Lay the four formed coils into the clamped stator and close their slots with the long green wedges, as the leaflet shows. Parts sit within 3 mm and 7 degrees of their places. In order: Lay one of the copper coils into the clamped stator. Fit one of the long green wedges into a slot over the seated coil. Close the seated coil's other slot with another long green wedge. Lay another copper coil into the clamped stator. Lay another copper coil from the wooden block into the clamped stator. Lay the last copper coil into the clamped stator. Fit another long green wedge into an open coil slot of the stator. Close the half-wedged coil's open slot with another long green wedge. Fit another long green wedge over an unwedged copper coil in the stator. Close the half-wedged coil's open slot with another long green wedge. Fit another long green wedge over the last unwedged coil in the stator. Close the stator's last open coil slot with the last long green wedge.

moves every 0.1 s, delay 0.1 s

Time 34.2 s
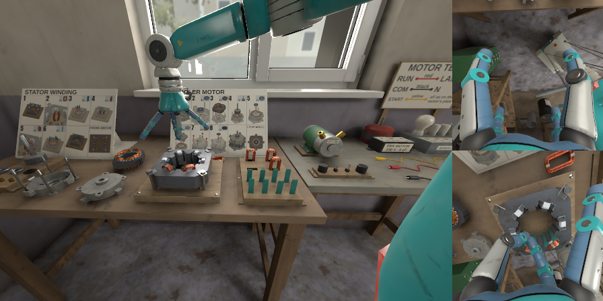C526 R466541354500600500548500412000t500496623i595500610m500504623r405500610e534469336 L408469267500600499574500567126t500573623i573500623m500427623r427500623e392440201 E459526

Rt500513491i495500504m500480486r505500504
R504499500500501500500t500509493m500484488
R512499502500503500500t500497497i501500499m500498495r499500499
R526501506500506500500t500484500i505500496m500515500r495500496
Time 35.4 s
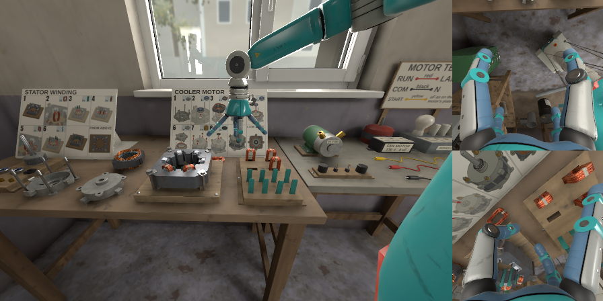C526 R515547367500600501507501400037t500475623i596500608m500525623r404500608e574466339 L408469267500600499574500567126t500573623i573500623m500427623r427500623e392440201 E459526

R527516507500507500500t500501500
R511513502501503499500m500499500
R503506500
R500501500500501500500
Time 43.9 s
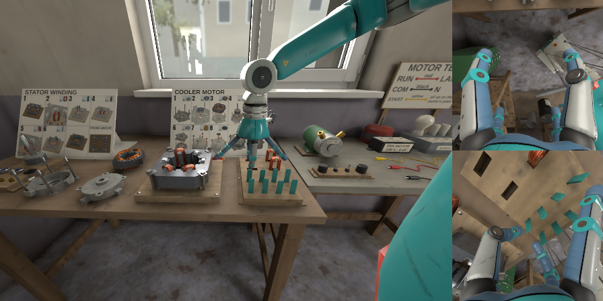C526 R520554338500600500497500400025t500481623i595500610m500519623r405500610e583464337 L408469267500600499574500567126t500573623i573500623m500427623r427500623e392440201 E459526

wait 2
R500506498t500505500m500496500
R501513497
R501514498m500495500
R501511499t500505500m500495500
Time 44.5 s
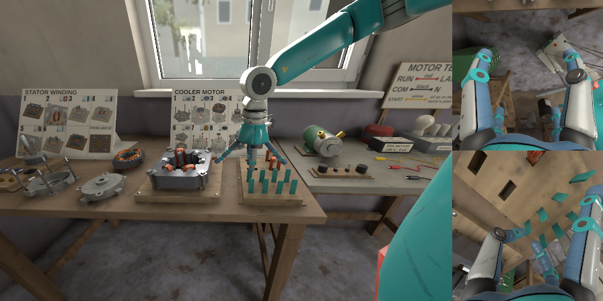C526 R520558337500600500497500400018t500485623i595500610m500516623r405500610e582466338 L408469267500600499574500567126t500573623i573500623m500427623r427500623e392440201 E459526

R501507499m500495500e498502501
R500503499t500505500m500495500e497499501
Rt500505500m500495500
Rt500505500m500495500
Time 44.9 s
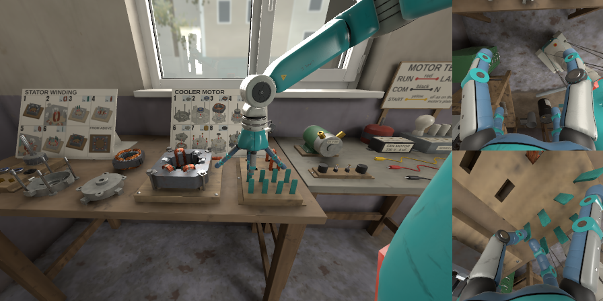C526 R520561337500600500497500400008t500490623i595500610m500511623r405500610e581468338 L408469267500600499574500567126t500573623i573500623m500427623r427500623e392440201 E459526

R501499499t500505500m500495500
Rt500505500m500494500
R501498499t500504497m500493496
R501496500t500514490i499500501m500478484r501500501
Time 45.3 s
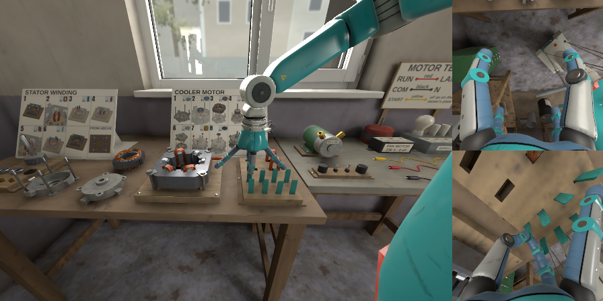C526 R520561337500600500497500400000t500495624i595500610m500508625r405500610e581468338 L408469267500600499574500567126t500573623i573500623m500427623r427500623e392440201 E459526

R500490500t500522482i496500503m500467470r504500503
R500482499t500524479i494500505m500466467r506500505
R500468499500499501500t500524480i494500505r506500505
R498456501500496501500t500523481i495500504r505500504
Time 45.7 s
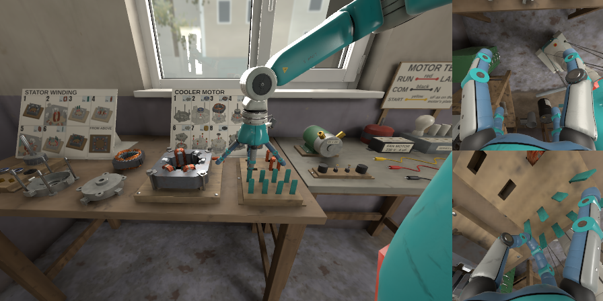C526 R520555337500600500498500400000t500496622i591500613m500506623r409500613e582466338 L408469267500600499574500567126t500573623i573500623m500427623r427500623e392440201 E459526

R486451505500492500500i495500503r505500503
R472455508500489499500r504500503
R456471513500488500500
R445488516500487500500t500523482i495500503r504500502e451501510
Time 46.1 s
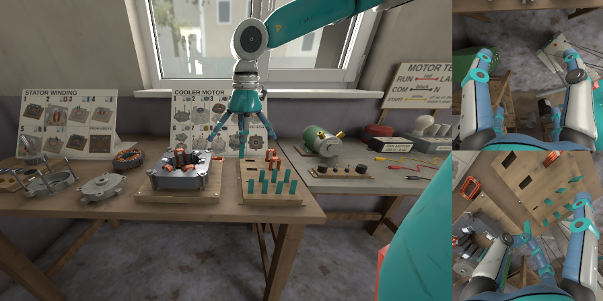C526 R511536340500600500511500401000t500496622i585500617m500506623r414500617e582458337 L408469267500600499574500567126t500573623i573500623m500427623r427500623e392440201 E459526

R441497518500487500500i494500503r501500501
R441498518501487500500
R441498518501488500500i495500502r502500501
R442499518501488500500i495500502r501500500
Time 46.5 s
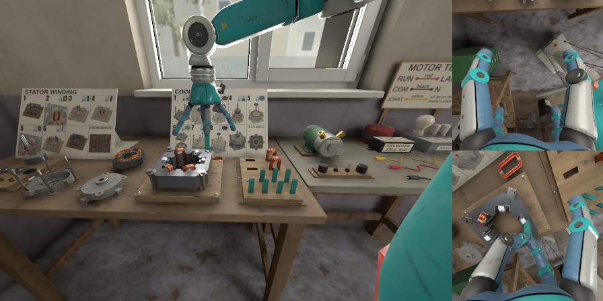C526 R486535348500600500530500405000t500496622i579500620m500506623r416500618e558461340 L408469267500600499574500567126t500573623i573500623m500427623r427500623e392440201 E459526

R447502516500488501500
R454504514500490501500r502500501
R471509510501493500500r504500502
R487510505501496500500
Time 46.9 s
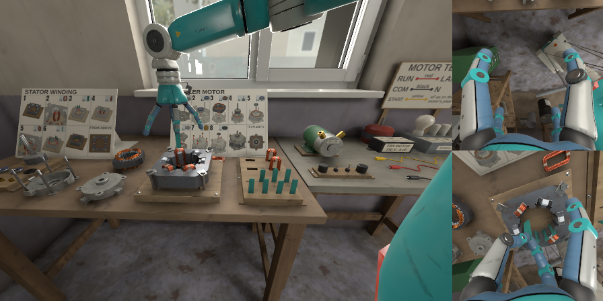C526 R463536354500600499545499411000t500496622i575500622m500506623r418500619e534467336 L408469267500600499574500567126t500573623i573500623m500427623r427500623e393440201 E459526

R497506502
R500501501501500501500r503500501
hold
Rr503500501
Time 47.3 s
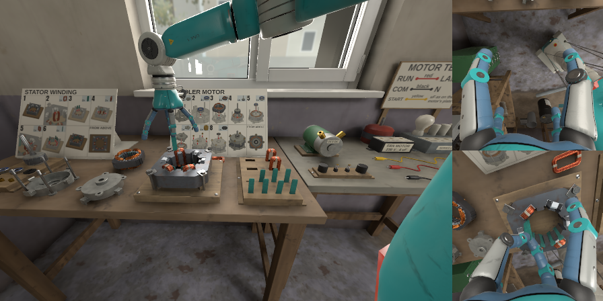C526 R461539355500600500548500412000t500496622i575500622m500506623r423500621e529470334 L408469267500600499574500567126t500573623i573500623m500427623r427500623e392440201 E459526

R501499500500500500500
R500502502497500498500
R499505503495500497500
R498506502495500497500
R499506501496500498500
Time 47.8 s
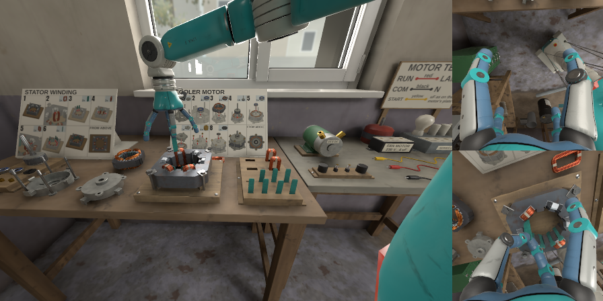C526 R461541356502600496547495412000t500496622i575500622m500506623r425500622e526472333 L408469267500600499574500567126t500573623i573500623m500427623r427500623e392440201 E459526

R500505500
R501504500500500499500
R501503500
R500502499
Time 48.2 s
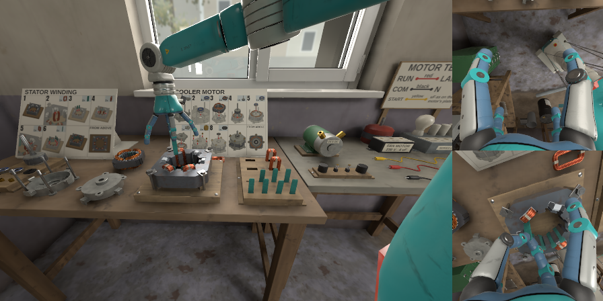C526 R460544357505600492547491412000t500496622i575500622m500506623r425500622e523475331 L408469267500600499574500567126t500573623i573500623m500427623r427500623e392440201 E459526

hold
R501499499
hold
hold
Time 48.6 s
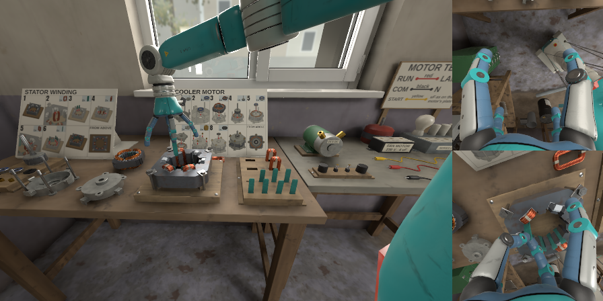C526 R460544356505600492547491412000t500496622i575500622m500506623r425500622e522476330 L408469267500600499574500567126t500573623i573500623m500427623r427500623e392440201 E459526

R501503500
R501508500
R500511499
R500512499
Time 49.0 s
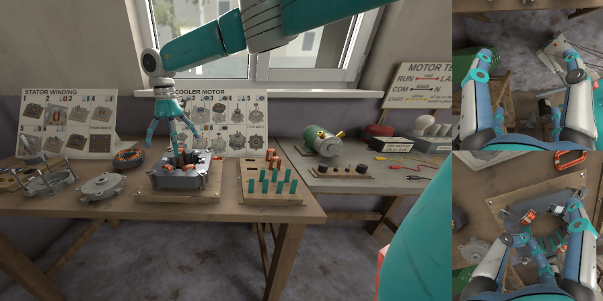C526 R461547357505600492547491412000t500496622i575500622m500506623r425500622e522477330 L408469267500600499574500567126t500573623i573500623m500427623r427500623e392440201 E459526

R501512499
R501510499
hold
R501500499
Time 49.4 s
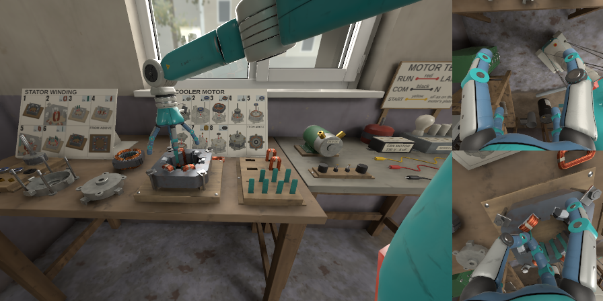C526 R461552356505600492547491412000t500496622i575500622m500506623r425500622e521481329 L408469267500600499574500567126t500573623i573500623m500427623r427500623e392440201 E459526

hold
hold
hold
hold
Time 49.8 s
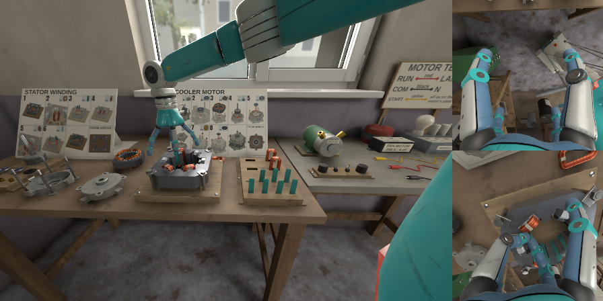C526 R461553356505600492547491412000t500496622i575500622m500506623r425500622e521481329 L408469267500600499574500567126t500573623i573500623m500427623r427500623e392440201 E459526

Rt500522482m500466467
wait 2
R501499499t500512492m500480486
Rt500501500m500499500
R501497499t500499500m500501500
R501494499t500497500m500502500
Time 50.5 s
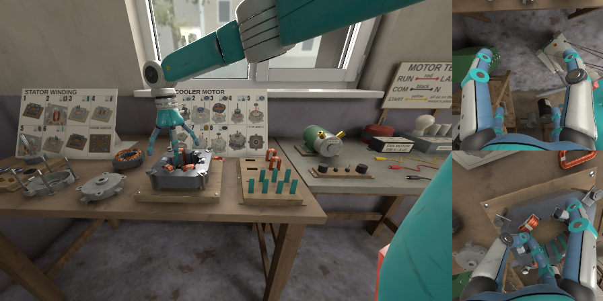C526 R461552356505600492547491412000t500495622i575500622m500507623r425500622e521481329 L408469267500600499574500567126t500573623i573500623m500427623r427500623e392440201 E459526

R501490499t500497499m500503499
R503485499t500492499i506500497m500508499r494500497
R513480496500503501500t500489500i511500494m500511500r487500493
R526479492501506501500i515500491r486500492
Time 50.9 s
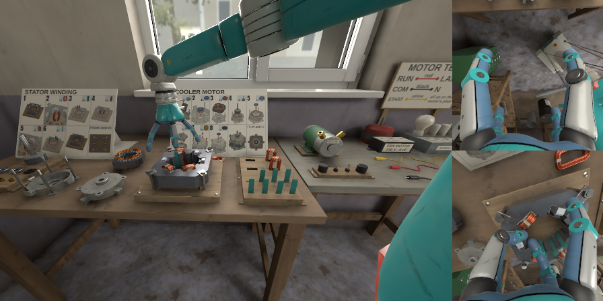C526 R463547356504600492546491412014t500487622i580500619m500513622r420500619e526476332 L408469267500600499574500567126t500573623i573500623m500427623r427500623e393440201 E459526

R542487488501509500500t500494501i512500493r487500491
R553496484501511500500i508500495r491500493
R558500482502512501500i506500496r493500495e561482512 Le500500501
R560501482502512501500i505500496
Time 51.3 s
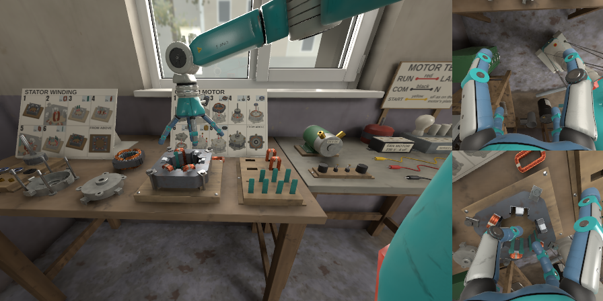C526 R481544351503600495533494406025t500481623i592500612m500519623r407500611e544470339 L408469267500600499574500567126t500573623i573500623m500427623r427500623e392440201 E459526

R560501481501512501500r498500498
R560501481501512500500
R560501482501512500500
R559501482502512500500
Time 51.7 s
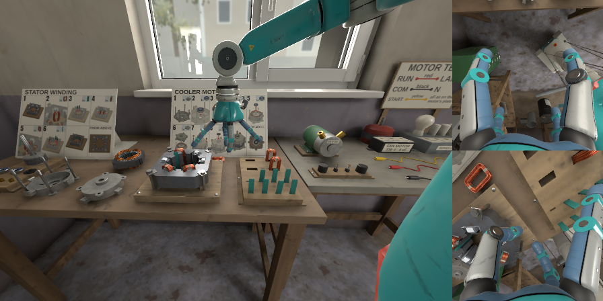C526 R507545344501600498515497401025t500481623i596500609m500519623r405500609e570464340 L408469267500600499574500567126t500573623i573500623m500427623r427500623e392440201 E459526

R553507483502511500500
R544514486501510501500
R527517492500507500500
R511516497500503500500
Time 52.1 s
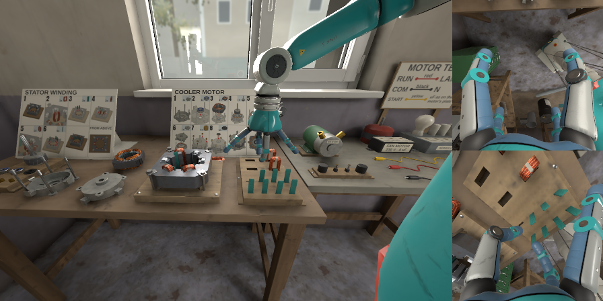C526 R528550338499600500499500400025t500481623i596500609m500519623r404500608e591461334 L408469267500600499574500567126t500573623i573500623m500427623r427500623e392440201 E459526

R503510499
hold
hold
hold
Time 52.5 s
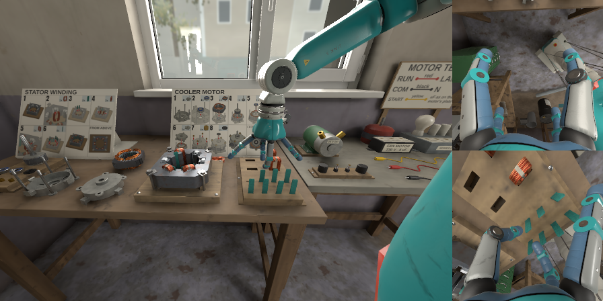C526 R530554338500600500497500400025t500481623i596500609m500519623r404500608e592463334 L408469267500600499574500567126t500573623i573500623m500427623r427500623e392440201 E459526

hold
hold
hold
R500499500
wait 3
R501506498t500505500m500495500e495500502
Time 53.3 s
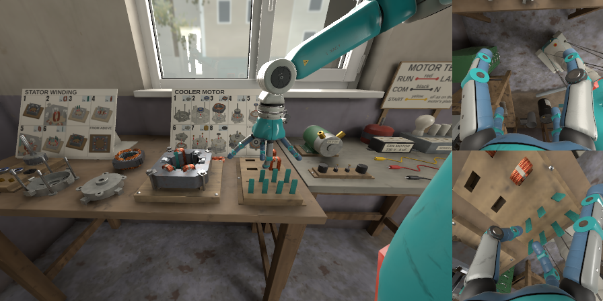C526 R530554338500600500497500400025t500481623i596500609m500519623r404500608e592463334 L408469267500600499574500567126t500573623i573500623m500427623r427500623e392440201 E459526

R501512497e494504503
R500513498t500505500m500495500
R501511498t500505500m500495500
R500507499t500505500m500495500
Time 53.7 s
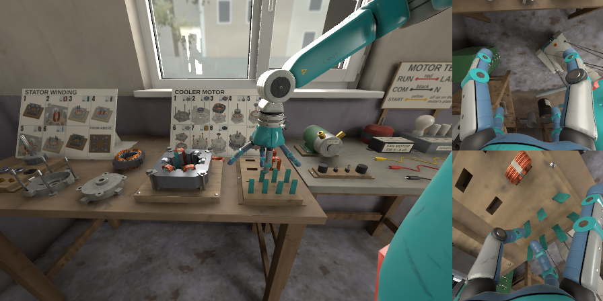C526 R530559337500600500497500400016t500486623i596500609m500515623r404500608e590464335 L408469267500600499574500567126t500573623i573500623m500427623r427500623e392440201 E459526

R500503499t500505500m500495500
Rt500505500m500494500
Rt500505500m500494500
R501499500t500505500m500494500
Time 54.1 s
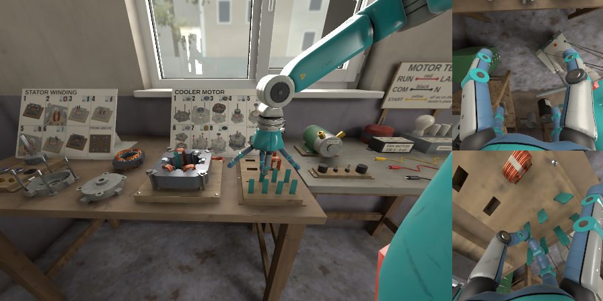C526 R530561337500600500497500400004t500492623i596500609m500509624r404500608e590466335 L408469267500600499574500567126t500573623i573500623m500427623r427500623e392440201 E459526

Rt500503500m500497499
R501498500t500510493i499500501m500484489r501500501
R501496499t500519485i497500503m500471476r502500502
R500489499t500524479i494500505m500465466r504500504
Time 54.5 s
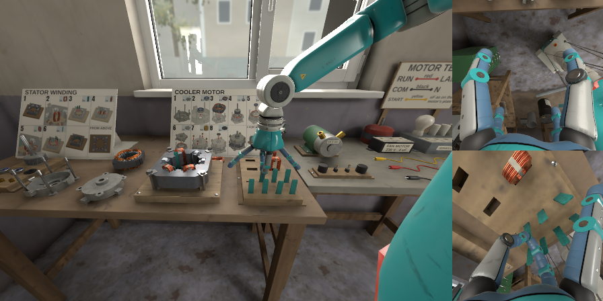C526 R530560337500600500497500400000t500495623i595500609m500506623r404500609e590466335 L408469267500600499574500567126t500573623i573500623m500427623r427500623e392440201 E459526

R500480500i493500505m500467468r505500504
R499466500501498500500t500523481i494500504m500466468r505500504
R497453500500495499500t500522482i495500504r505500504
R483451505500492499500i494500504r506500504
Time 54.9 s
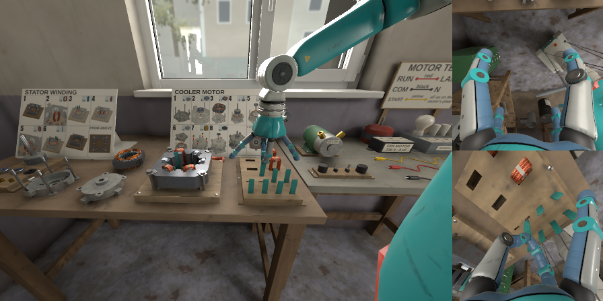C526 R529549337500600501499501400000t500496621i588500615m500506623r409500613e592462334 L408469267500600499574500567126t500573623i573500623m500427623r427500623e392440201 E459526

R467456511500489500500
R452473517500487500500r506500504e460496514
R443490520500487500500i496500502r506500503e446503517
R439498520500488500500i496500502r506500503e440509515
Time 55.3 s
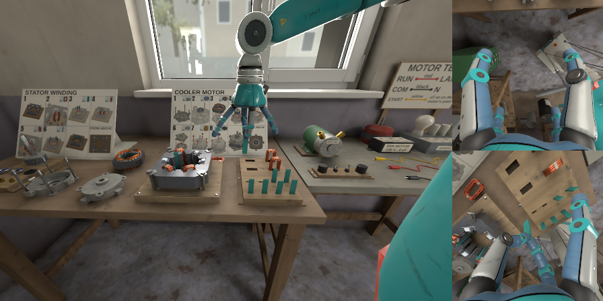C526 R510535344500600500519500402000t500496621i582500619m500506623r417500618e578457338 L408469267500600499574500567126t500573623i573500623m500427623r427500623e392440201 E459526

R439499520500488500500i496500502r506500503e440512510
R439499521501488501500i496500502r505500503e440513505
R440500521501488501500e441512499
R444501519501489500500e442513494
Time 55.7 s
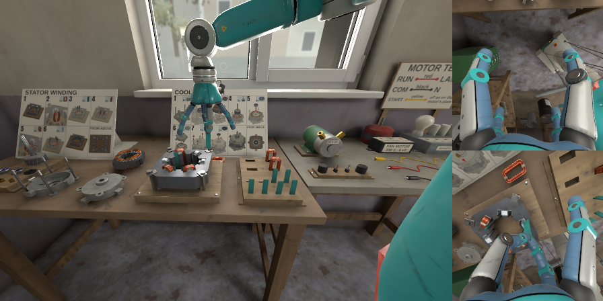C526 R486535352500600500535500406000t500496621i578500621m500506623r422500621e558462340 L408469267500600499574500567126t500573623i573500623m500427623r427500623e392440201 E459526

R451504517501490500500i498500501r502500501
R468508511501493501500
R486511506501496501500
R496507503
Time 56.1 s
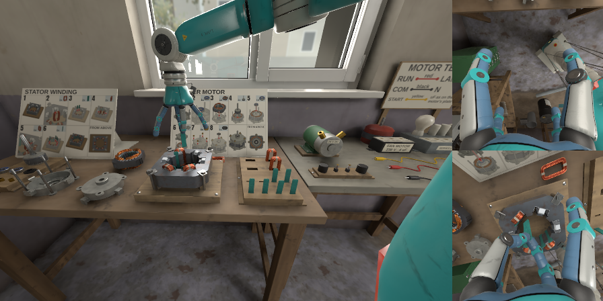C526 R468538357500600500547500412000t500496621i576500622m500506623r424500622e536467337 L408469267500600499574500567126t500573623i573500623m500427623r427500623e393440201 E459526

hold
R501499499500500500500
hold
R501499500
R500501502497500498500
